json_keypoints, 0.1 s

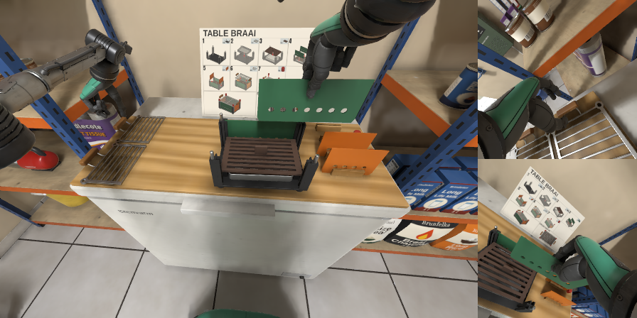R 501 -93 246, 17 0 -99, 99 2 17, 0, tips 16 41 123, 24 51 126, 6 51 125, -10 43 56, -22 42 51. L 657 483 76, -1 -4 -100, 0 -100 4, 48, tips 15 -15 124, 24 -78 125, 7 -78 125, -10 -40 66, -21 -39 59. Base. Head 5 36. Camera 164 8 399, 69 8 -72, 9 -100 -2
{"right": {"points": [480.7, -92.6, 364.0, 491.1, -92.9, 244.0, 510.8, -92.5, 247.4], "thumb": [15.7, 40.7, 123.5], "index": [23.9, 51.3, 125.7], "middle": [6.1, 51.3, 125.3], "ring": [-9.9, 42.6, 55.9], "little": [-22.1, 42.0, 50.8]}, "left": {"points": [657.2, 487.7, 195.4, 656.5, 449.3, 76.8, 656.6, 517.2, 74.3], "thumb": [14.6, -15.2, 124.2], "index": [23.9, -78.3, 125.1], "middle": [6.7, -78.0, 125.0], "ring": [-9.8, -40.2, 65.9], "little": [-21.3, -38.9, 59.3]}, "base": [0.0, 0.0, 0.000], "head": [0.094, 0.625]}

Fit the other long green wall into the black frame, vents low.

{"right": {"points": [443.8, -50.6, 359.2, 454.4, -51.8, 239.3, 474.1, -51.1, 242.7], "thumb": [25.4, 92.3, 80.6], "index": [14.1, 20.0, 105.5], "middle": [3.2, 22.8, 103.9], "ring": [-10.0, 42.0, 56.0], "little": [-21.6, 41.6, 51.2]}, "left": {"points": [657.0, 488.0, 195.8, 656.4, 449.7, 77.2, 656.5, 517.3, 74.6], "thumb": [14.6, -15.3, 124.2], "index": [23.9, -78.8, 124.7], "middle": [6.6, -77.9, 124.9], "ring": [-9.9, -40.3, 66.0], "little": [-21.0, -38.9, 59.3]}, "base": [0.0, -0.1, 0.000]}
